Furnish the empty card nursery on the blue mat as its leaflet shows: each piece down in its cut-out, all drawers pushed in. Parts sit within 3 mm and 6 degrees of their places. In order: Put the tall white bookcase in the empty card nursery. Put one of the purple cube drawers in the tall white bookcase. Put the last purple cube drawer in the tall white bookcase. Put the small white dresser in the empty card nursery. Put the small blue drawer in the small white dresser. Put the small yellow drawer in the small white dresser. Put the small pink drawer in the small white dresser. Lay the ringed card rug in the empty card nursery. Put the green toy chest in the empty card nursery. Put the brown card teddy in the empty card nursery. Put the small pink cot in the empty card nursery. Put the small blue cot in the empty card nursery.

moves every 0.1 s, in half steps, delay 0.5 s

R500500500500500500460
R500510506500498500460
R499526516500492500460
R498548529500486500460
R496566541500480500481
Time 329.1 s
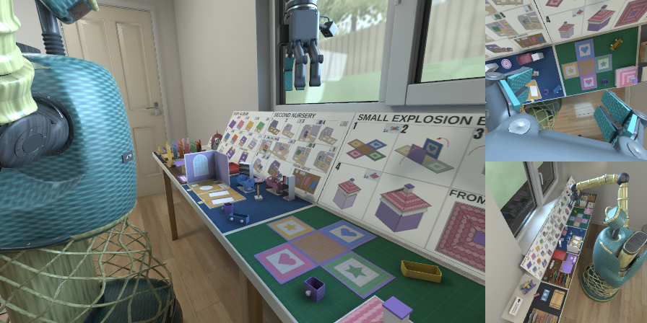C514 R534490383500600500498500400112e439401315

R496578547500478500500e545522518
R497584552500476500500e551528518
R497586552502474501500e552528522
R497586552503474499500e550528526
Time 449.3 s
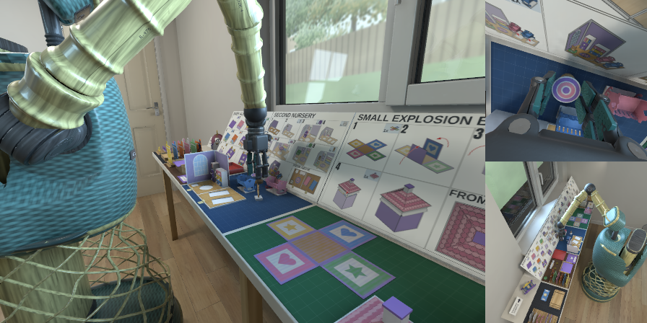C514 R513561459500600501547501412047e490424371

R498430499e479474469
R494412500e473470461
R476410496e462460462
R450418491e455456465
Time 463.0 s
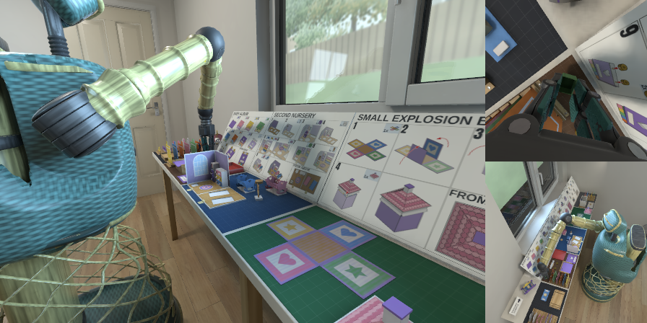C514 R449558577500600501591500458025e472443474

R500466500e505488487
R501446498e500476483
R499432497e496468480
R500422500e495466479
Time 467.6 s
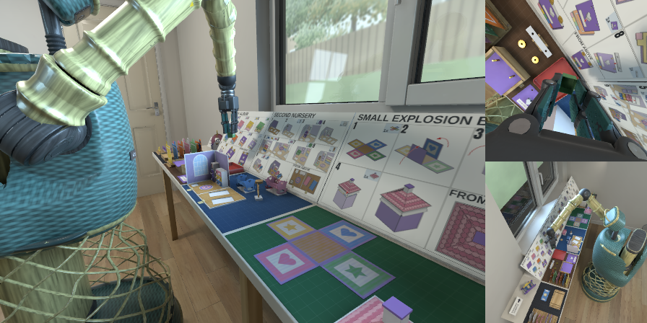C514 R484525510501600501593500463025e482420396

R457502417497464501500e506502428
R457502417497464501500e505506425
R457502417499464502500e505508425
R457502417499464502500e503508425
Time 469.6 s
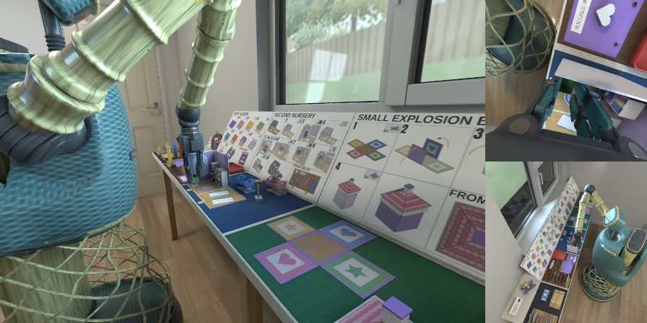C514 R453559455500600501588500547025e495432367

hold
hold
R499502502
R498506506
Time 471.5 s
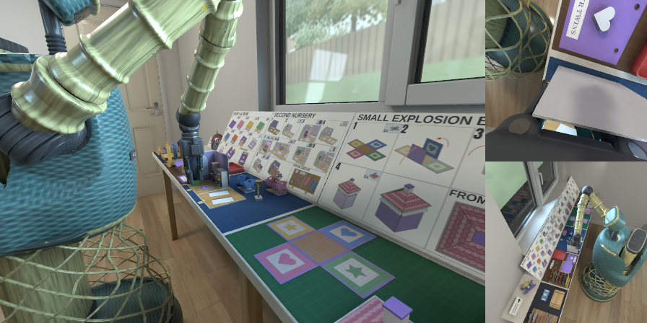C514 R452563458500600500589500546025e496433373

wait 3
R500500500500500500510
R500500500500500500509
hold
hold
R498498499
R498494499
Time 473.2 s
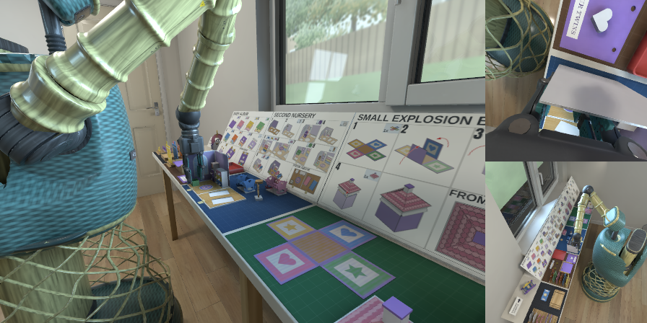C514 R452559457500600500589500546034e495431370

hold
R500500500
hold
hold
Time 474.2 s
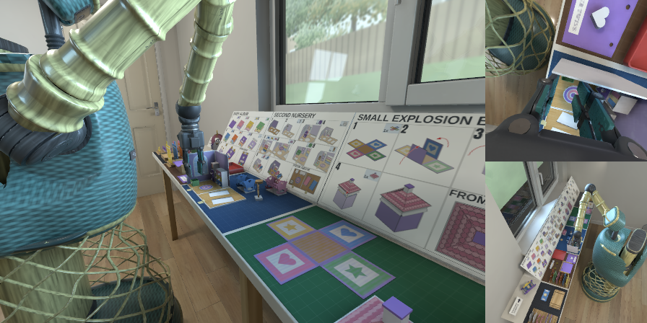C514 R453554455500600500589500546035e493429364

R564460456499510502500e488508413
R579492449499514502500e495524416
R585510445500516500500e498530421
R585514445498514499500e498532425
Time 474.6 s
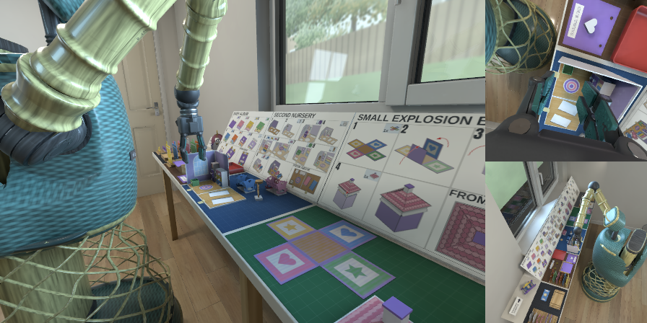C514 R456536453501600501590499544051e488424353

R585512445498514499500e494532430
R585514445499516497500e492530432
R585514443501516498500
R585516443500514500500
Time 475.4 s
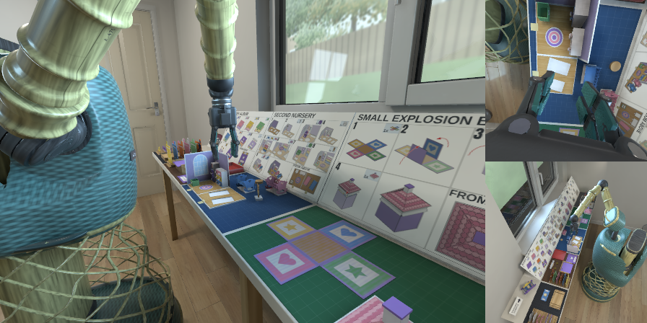C514 R489536431500600501597500525051e485435318

R532558479e514528496
R511542493e511516504
R500526500500502500500
R500516500500502500500
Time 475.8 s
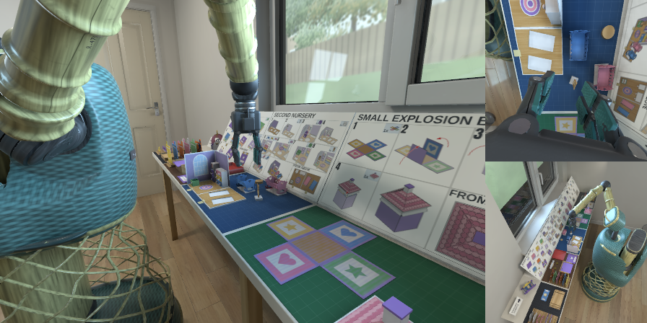C514 R507542419500600501599500516051e484442308

R502508501
hold
hold
hold
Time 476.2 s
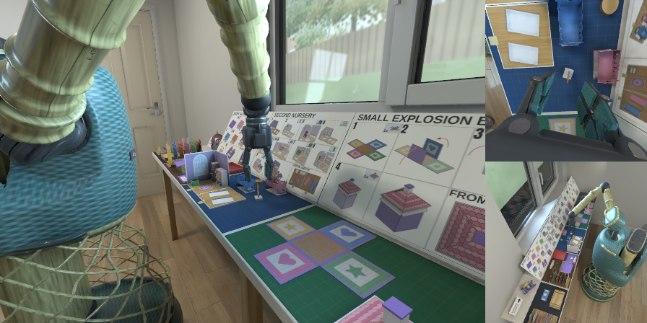C514 R511551416500600501599500513051e487447308

hold
hold
hold
R500508500500500500464
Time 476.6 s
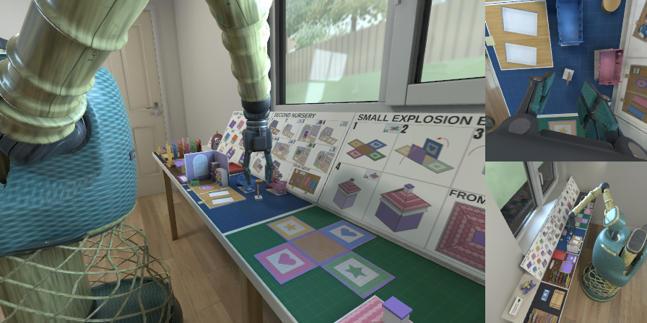C514 R511552416500600501599500512051e487447308

R501516498
R501526498
R501530498
R500526500
R500518500e508512503
R500510500e504510499
R500504500
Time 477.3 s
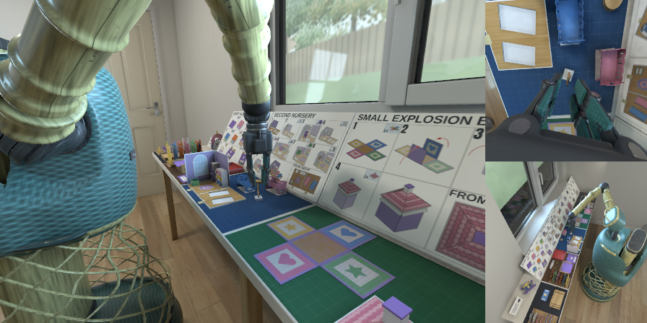C514 R511556416500600501599500513015e488448309

hold
hold
R500500500500498500484
hold
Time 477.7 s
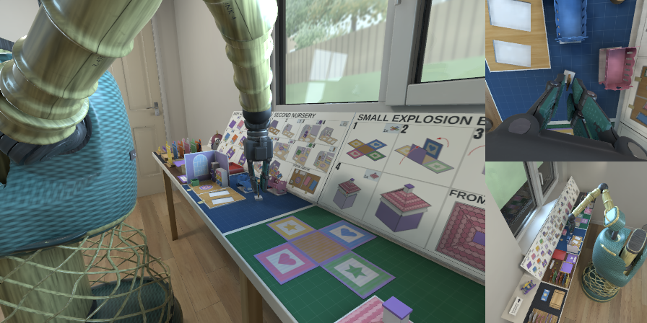C514 R511560416500600501599500512015e489450309

hold
hold
hold
hold
R499494502
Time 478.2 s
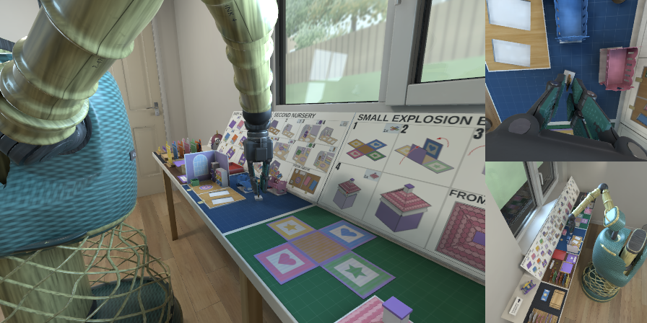C514 R511560416500600501599500513001e489450309

R499486502
R500478500
R500474500
R500478500
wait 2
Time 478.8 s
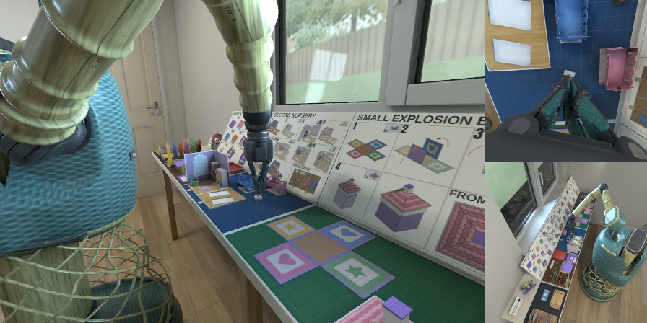C514 R511559416500600501599500513001e489449309

hold
R495480502e495496496
R487462508500498500500e491486497
R464456524500494500500e492476510
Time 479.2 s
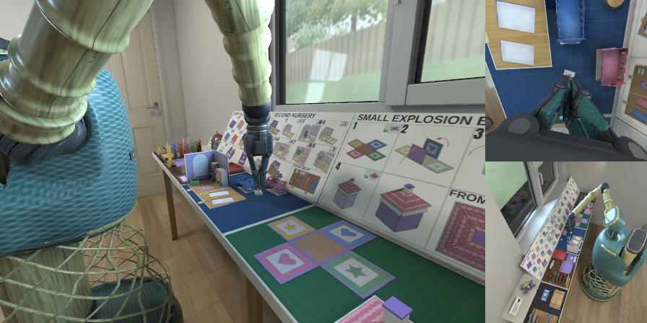C514 R511555416500600501599500513001e487447308

R442462539500490500500e497470527
R425472550498488499500e503470539
R418478554500486500500
R415484555499484502500
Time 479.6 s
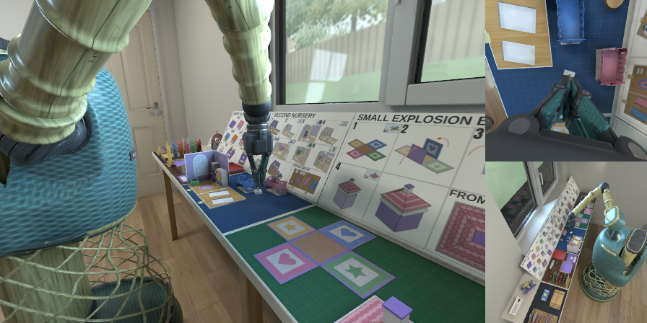C514 R511552416500600501599500513001e486446308

R416484554499484502500e511472559
R417484556501486503500e511474559
R415486555501486503500e508472564
R415486555502486501500e506472570
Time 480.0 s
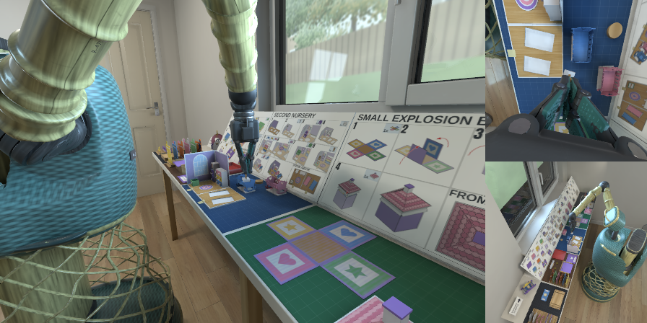C514 R497545425501600500598499521001e486439316

R415486555502484501500e504472573
R415490555499484502500e506474580
R420502555499486502500e509482585
R441534543501490503500e514498581
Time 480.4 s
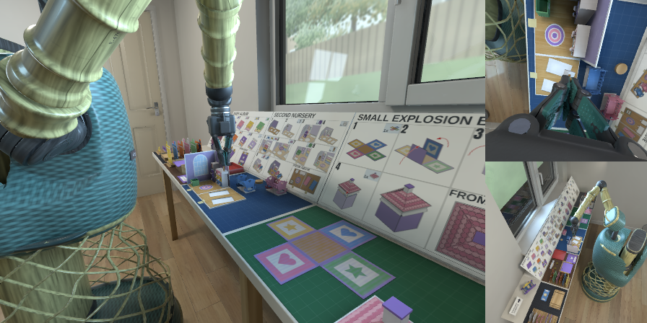C514 R477541438500600500594500533001e488432330

R465564528e524516572
R483562518502498501500e523522555
R491542514
R492522510
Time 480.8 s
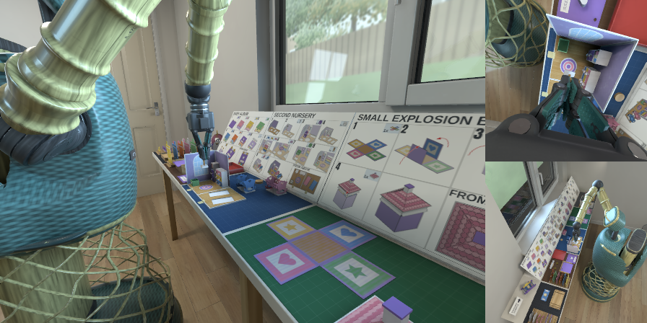C514 R459539451501600500590499544001e489426348

R496512507
R499506504
hold
hold
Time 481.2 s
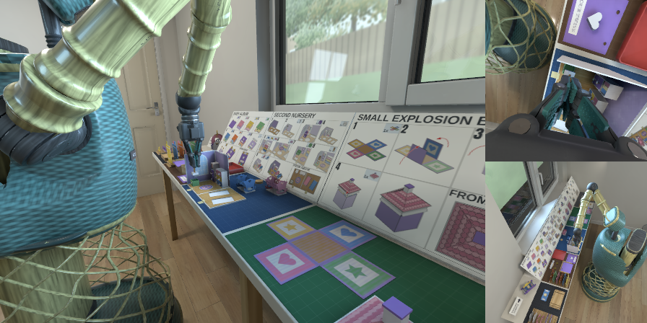C514 R453551455500600500589500546001e493429361

R500500500
hold
hold
hold
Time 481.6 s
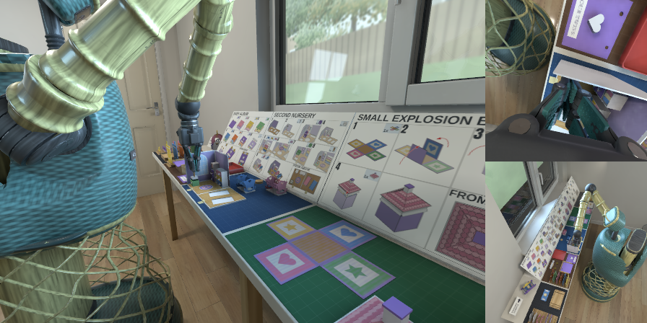C514 R453552456500600501589499546001e493429364

R499502502
R499504502
R499506502
hold
R500504500
R500504500
R500506500
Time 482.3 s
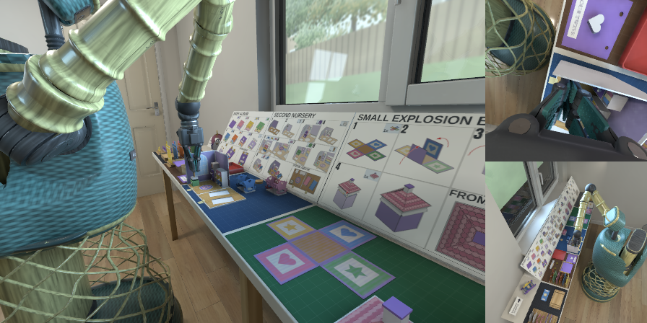C514 R453553457500600501589499546001e493429364

R499506502
R497508501
R500510500
R500510500
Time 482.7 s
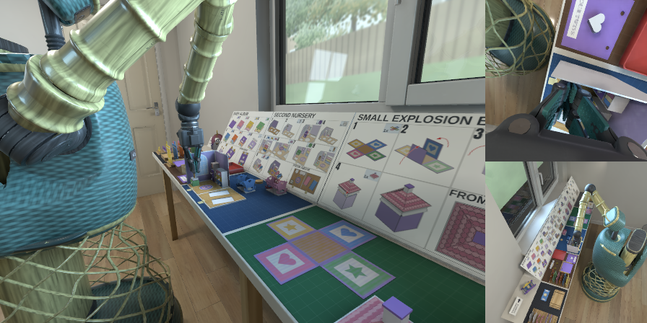C514 R453554457500600501589500546001e494430365

R500510500
R500510500
R500510500
R500510500e508510501
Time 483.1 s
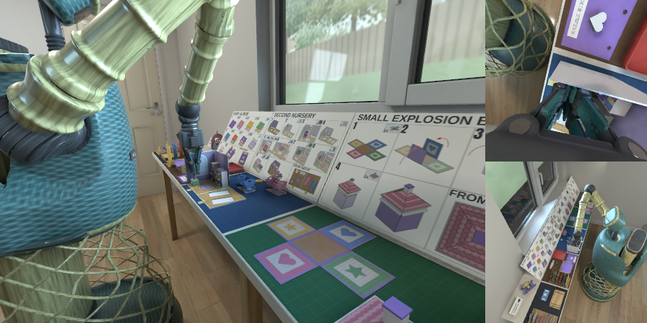C514 R453556457500600500589500546001e494430366

R500508500e508510501
R500506500e504504501
hold
hold
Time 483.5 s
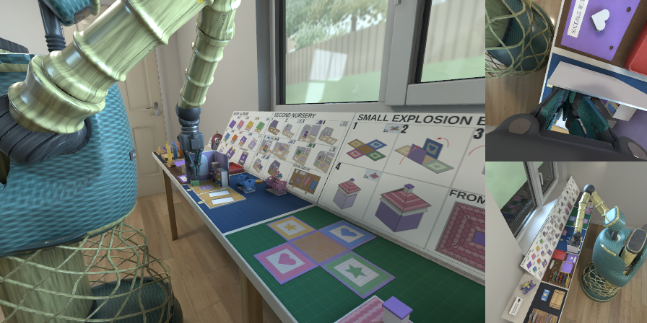C514 R453558457500600501589500546001e495431368

R500500500
hold
hold
hold
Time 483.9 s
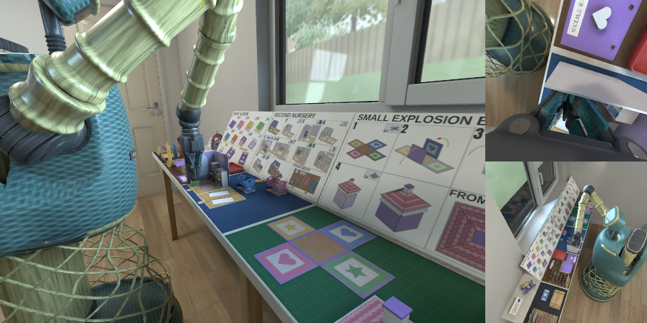C514 R453559457500600501589499546001e496432368

R500500500500500500510
R500500500500500500506
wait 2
R499498502
R500494500
R501490498
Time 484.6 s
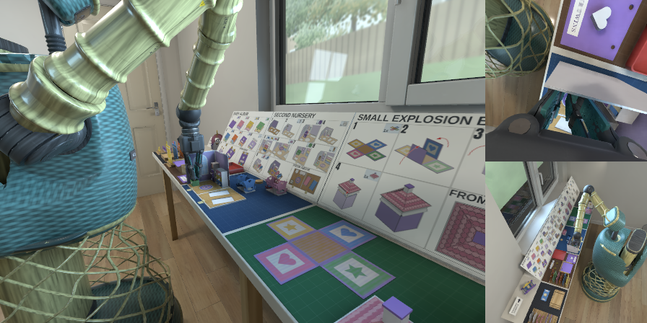C514 R453559456500600501589499546016e496432368

R502484494
R504480489
R508478482
R511480481
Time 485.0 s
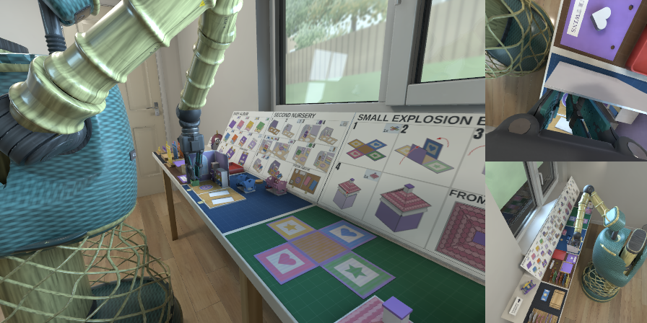C514 R453559457500600501589499546012e495432367

R507486486
R503492491
hold
hold
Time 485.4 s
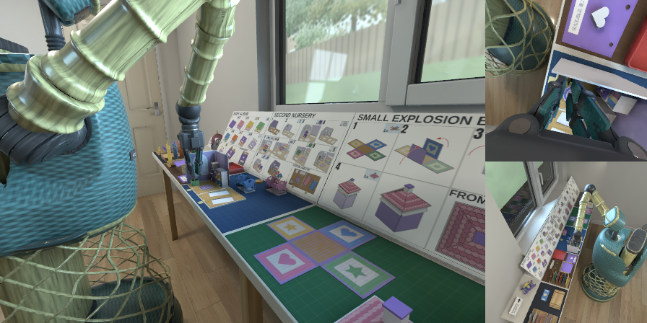C514 R454555454500600501589499546012e494430362

hold
R500480500500500500540e499500485
R500456500500500500540
R500432500500500500540
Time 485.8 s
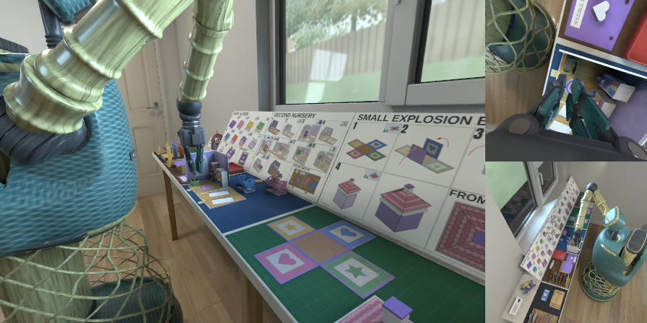C514 R455552452500600501589499546012e493429358

R506418500500500500536e472474452
R527418495e479490438
R555434487500498500500
R579472481
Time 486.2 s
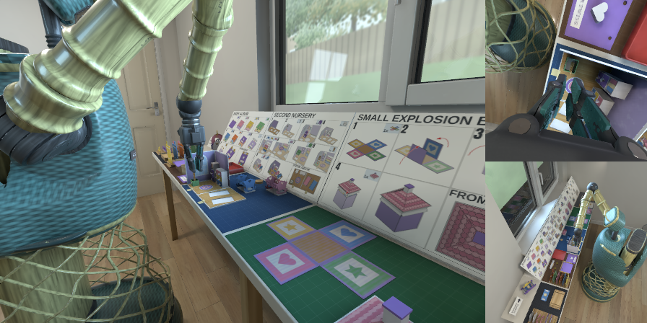C514 R455546451500600501589499546038e492428355

R593506477e514538448
R600522475500498500500e519546451
R601526476500498500500e516544459
R600526475e514540465
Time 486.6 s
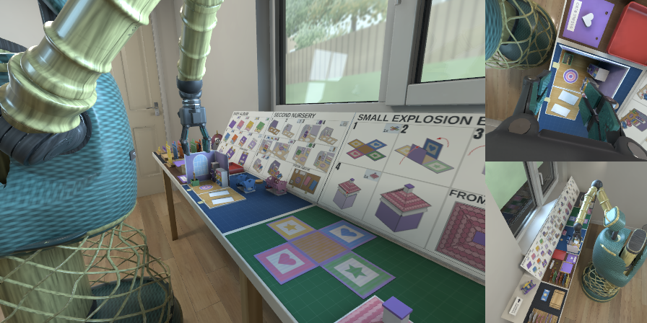C514 R463530449500600501588499547062e487425342

R600526475e513538469
R602526474499498497500e514536473
R602526474e512534477
R600526475e513534481
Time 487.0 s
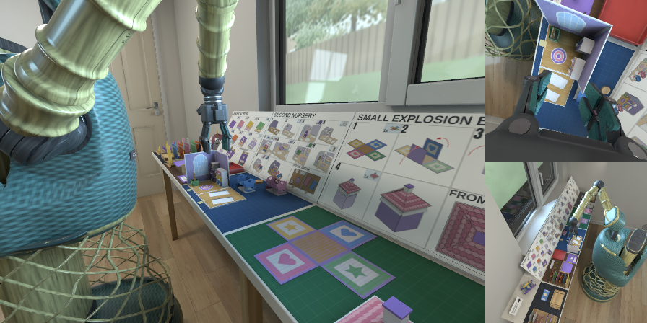C514 R485535444499600501588500548062e490434332

R599528477501498498500e513534486
R595534476e514534490
R584542478e516536495
R556542485
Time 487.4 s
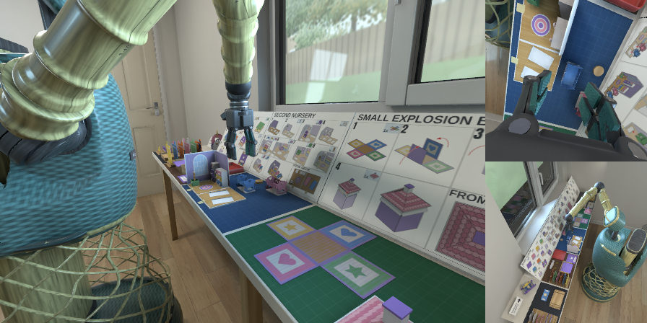C514 R506540438500600501587500549062e493442325

R527538495499498497500
R508526501
R502516501
R500508500500500500500
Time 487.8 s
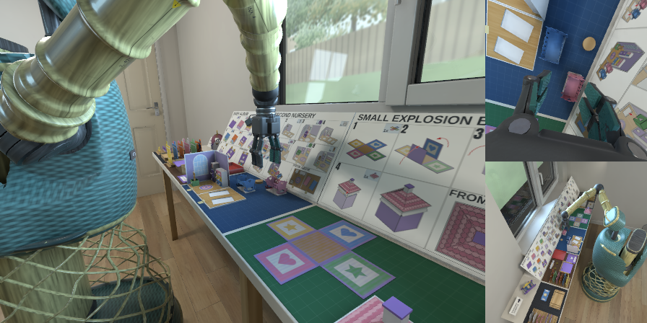C514 R524546434499600501587500549062e496450323

hold
R500500500
R500500500
hold
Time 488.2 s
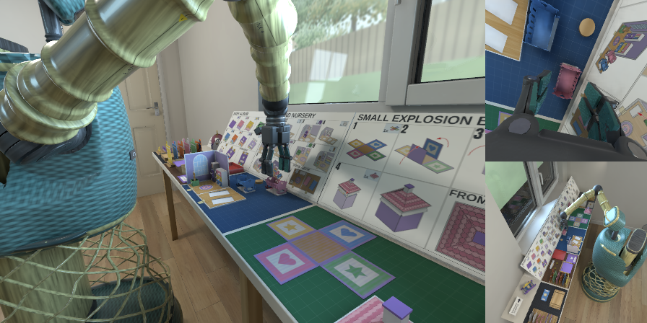C514 R527553433500600501587500550062e498452324

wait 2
R499508502500502500492
R499518502
R499528502e508516503
R500532500e509520503
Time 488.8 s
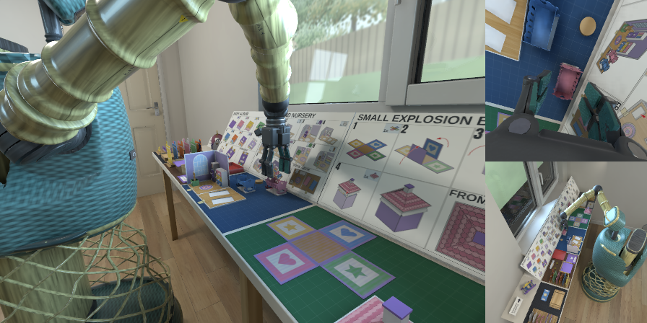C514 R527553433500600501587500550062e498453324

R500528500
R499518502
R499510502
R500506500
hold
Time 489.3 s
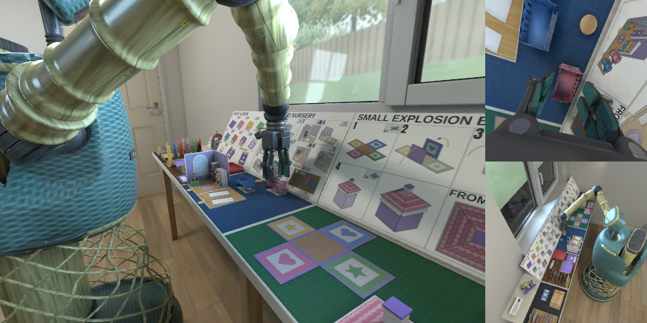C514 R527557433500600501587500549054e499455325

hold
hold
R500498500500500500483
hold
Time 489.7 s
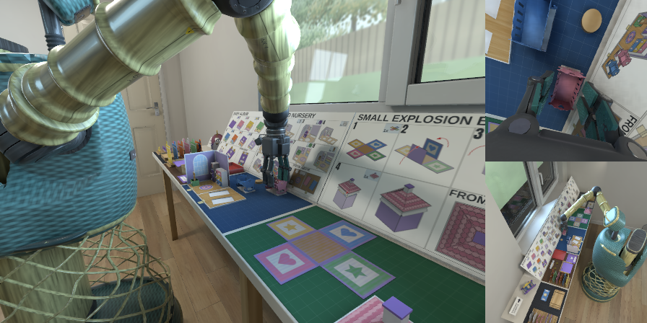C514 R527561433500600501587500549054e500456325

hold
R499500502500500500495
R499496502
R498486499
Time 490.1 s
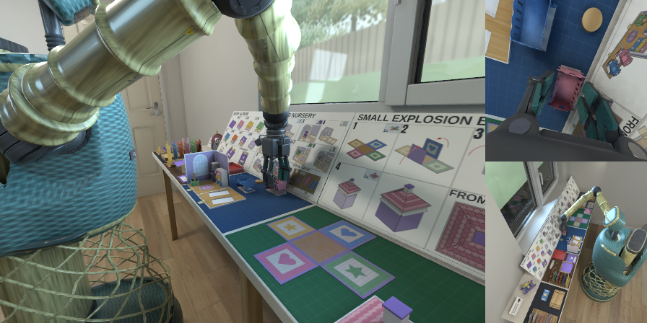C514 R527561433500600501587500549041e500456325

R498478499
R500472500
R500478500
Re499502496
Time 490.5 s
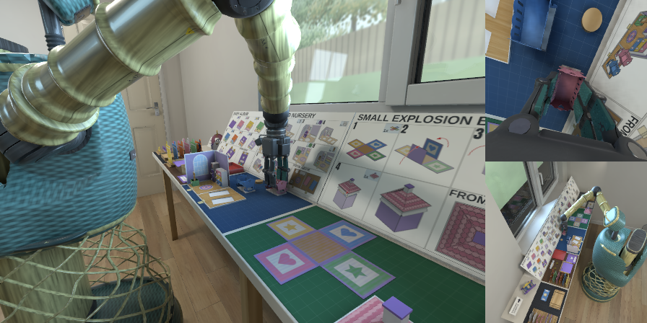C514 R527561433500600501587500549039e500456325

hold
hold
R499500502
hold
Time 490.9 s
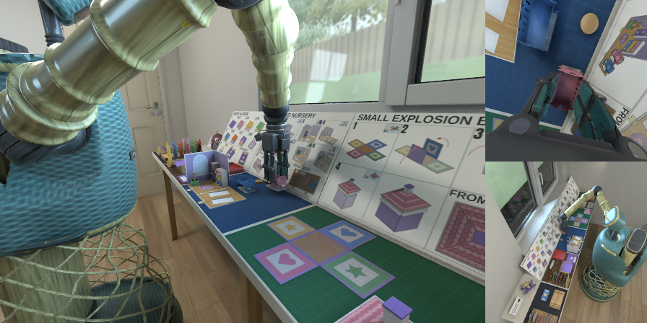C514 R527556433500600501587500549039e499454324

R500496500
R500480500
R496462501500506500500
R478448501500522500500e481468493
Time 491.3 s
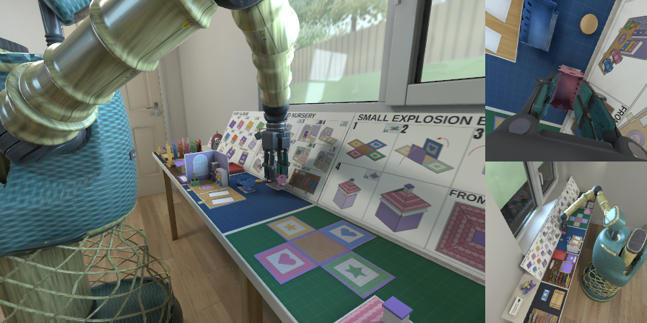C514 R527556433500600501587500549039e499454324

R460446501500540500500e475460492
R445460500500554500500e475458498
R440480503499562502500e478460501
R438494502499564502500e481462506
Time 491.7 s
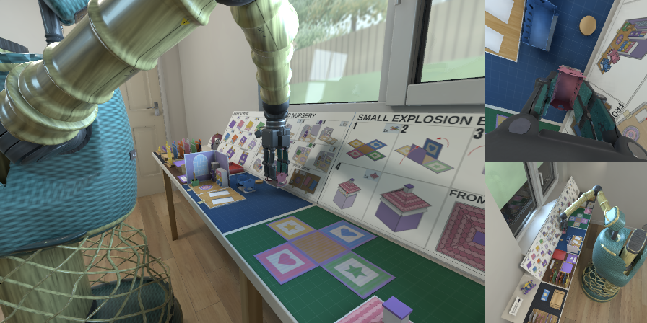C514 R526550433500600501589500546039e497452324

R436498501499566502500e480462508
R436498501499566502500e480462510
R438498502500566500500e479460512
R438498502500564500500e478458516
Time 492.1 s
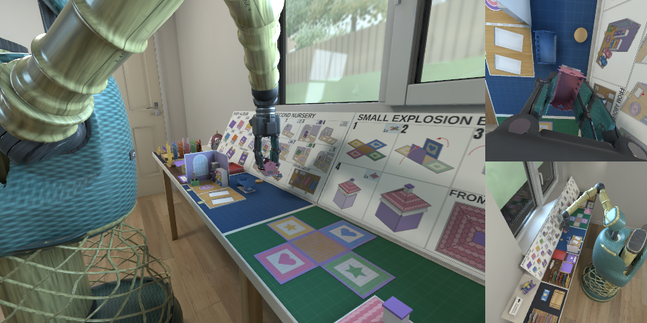C514 R515543433500600501600500505039e492443322

R436498501499564502500e475456517
R436498501501566503500e472454520
R436500501500566500500e473452524
R436506501500566500500
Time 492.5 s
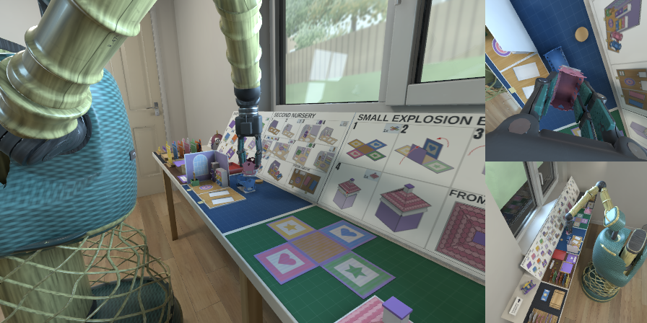C514 R501543433501600501590499457039e488434325

R441518501499562502500
R451544500499552502500e495474551
R464566500500538500500e514494558
R481562500502520501500
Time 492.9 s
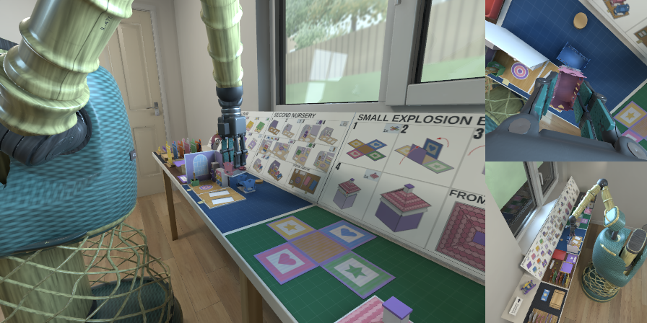C514 R487543434502600501559500419039e482424330

R493542502
R497524501
R500514500
R500506500
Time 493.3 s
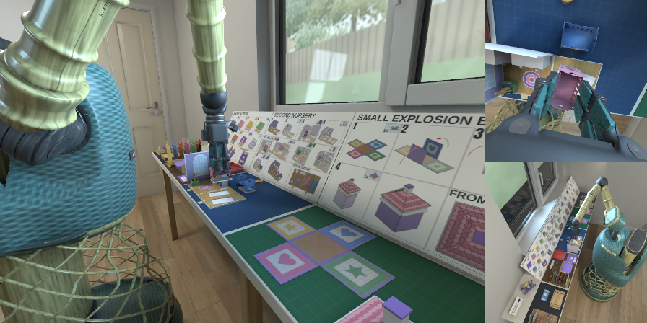C514 R478552434501600500530500404039e480418341

hold
hold
hold
hold
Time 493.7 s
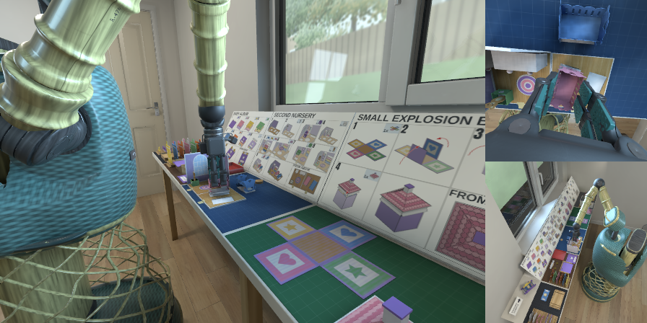C514 R477559434501600501527501404039e483419346

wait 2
R499500502
R499502504498500499500
R499504504
R499504502
R500504500
R500506500
